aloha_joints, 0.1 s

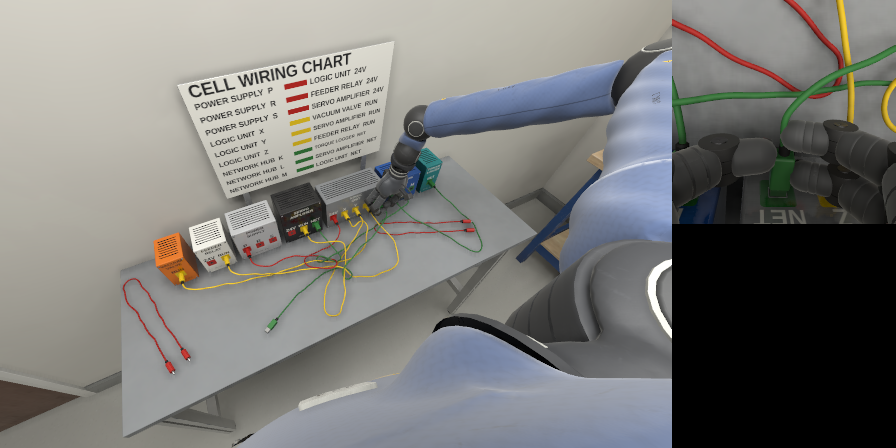R joints 89 67 -118 104 -53 -4 30, 670 -487 46, 10 14 -99, -8 99 13, 5, tips 0 -16 159, 15 7 160, -15 14 161. Torso joints 840. Base. Head -26 52. Camera 123 -42 829, 56 -27 -79, -44 -90 0
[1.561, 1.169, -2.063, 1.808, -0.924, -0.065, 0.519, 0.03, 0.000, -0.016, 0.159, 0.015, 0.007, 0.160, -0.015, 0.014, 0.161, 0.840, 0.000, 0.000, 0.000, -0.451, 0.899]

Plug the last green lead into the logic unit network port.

[1.560, 1.165, -2.063, 1.802, -0.925, -0.058, 0.520, 0.08, 0.000, -0.021, 0.159, 0.015, 0.019, 0.160, -0.015, 0.019, 0.159, 0.841, 0.000, 0.000, 0.000, -0.452, 0.899]
